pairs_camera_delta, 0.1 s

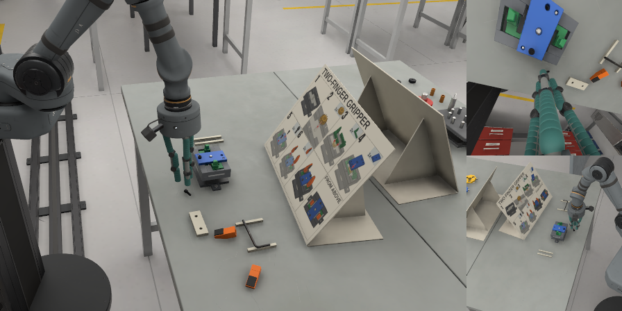R -123 54 1181, 2 85 52, 100 2 -8, 22. Base. Camera 777, 6 -82 -57

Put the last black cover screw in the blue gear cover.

position x=-2 y=-1 z=+1 rotation rx=+0.5 ry=-20.7 rz=-11.4 | base forward=+0 left=+0 turn_left=+0.0
